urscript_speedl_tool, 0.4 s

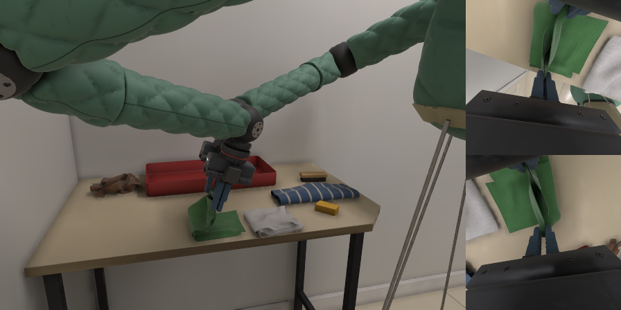R -59 334 826, -30 95 -8, -93 -31 -20, 10. L -39 336 723, -31 95 -5, 93 31 21, 3. Base. Camera 417, 0 28 96, 100 0 0

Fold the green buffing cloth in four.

speedl(in_tool([-0.004, -0.137, 0.053, -0.32, -0.01, -0.01]), a=5) # right
rq_move(243) # right
speedl(in_tool([0.000, 0.134, 0.051, 0.32, -0.01, 0.01]), a=5) # left
rq_move(245) # left
set_base([0.000, 0.000, 0.002])
